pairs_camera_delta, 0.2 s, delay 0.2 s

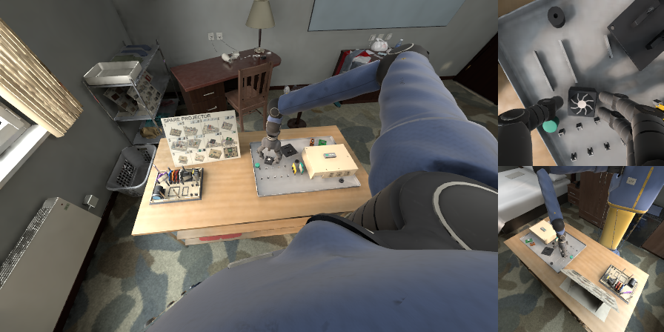R 126 -48 1051, 0 60 80, 95 25 -19, 61, tips 0 -42 176, 15 41 178, -15 41 178. Base. Head -26 53. Camera 1649, 0 -60 -80

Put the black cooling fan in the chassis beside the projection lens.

position x=+0 y=+1 z=+0 rotation rx=+0.0 ry=+0.0 rz=+0.1 grip=-10 thumb thumb_x=+0 thumb_y=+5 thumb_z=+0 index index_x=+0 index_y=-5 index_z=+0 middle middle_x=+0 middle_y=-5 middle_z=+0 | base forward=+0 left=+0 turn_left=+0.0
